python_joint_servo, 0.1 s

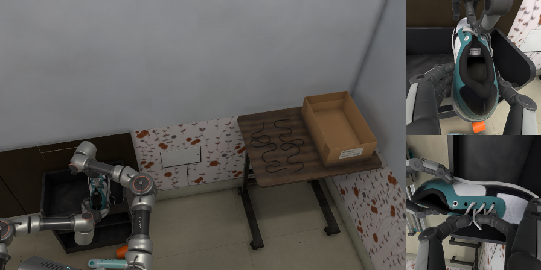R joints 101 27 -98 77 103 -92 50, 680 -214 526, -8 0 -100, 100 -2 -8, 8, tips 0 -13 128, 23 100 132, 0 12 130, -23 104 128. L joints 98 -8 -110 92 -153 68 14, 603 -184 470, 84 -34 -43, -38 -93 -1, 74, tips 0 48 145, 23 -41 147, 0 -43 147, -23 -48 147. Torso joints 187. Base. Camera -541 -318 2212, 60 -22 -77, -36 -93 -2
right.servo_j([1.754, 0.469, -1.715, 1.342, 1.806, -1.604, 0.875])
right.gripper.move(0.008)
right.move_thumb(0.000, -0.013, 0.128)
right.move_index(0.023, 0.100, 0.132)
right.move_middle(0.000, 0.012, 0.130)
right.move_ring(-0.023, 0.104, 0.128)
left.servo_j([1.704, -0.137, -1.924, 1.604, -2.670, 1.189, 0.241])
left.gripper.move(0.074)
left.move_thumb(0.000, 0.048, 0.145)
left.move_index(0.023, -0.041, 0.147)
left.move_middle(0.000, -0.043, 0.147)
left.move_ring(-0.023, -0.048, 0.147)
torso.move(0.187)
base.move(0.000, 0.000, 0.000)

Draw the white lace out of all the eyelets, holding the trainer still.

right.servo_j([1.750, 0.467, -1.716, 1.337, 1.805, -1.602, 0.871])
right.gripper.move(0.000)
right.move_thumb(0.000, -0.009, 0.129)
right.move_index(0.023, 0.103, 0.130)
right.move_middle(0.000, 0.007, 0.130)
right.move_ring(-0.023, 0.102, 0.129)
left.servo_j([1.703, -0.138, -1.925, 1.599, -2.669, 1.184, 0.237])
left.gripper.move(0.059)
left.move_thumb(0.000, 0.023, 0.142)
left.move_index(0.023, -0.028, 0.145)
left.move_middle(0.000, -0.028, 0.145)
left.move_ring(-0.023, -0.034, 0.146)
